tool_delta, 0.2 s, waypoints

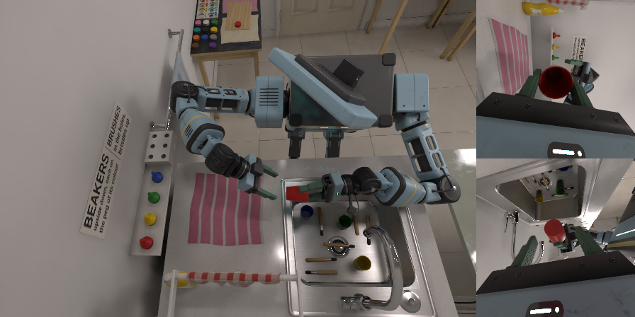R 23 830 312, 74 64 -20, 11 17 98, 75. L 119 859 289, -99 4 -17, -7 -98 17, 55. Base. Camera 1975, -10 89 45, 99 11 0

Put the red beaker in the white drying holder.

R495498511 L500500500500500500497 B500500500
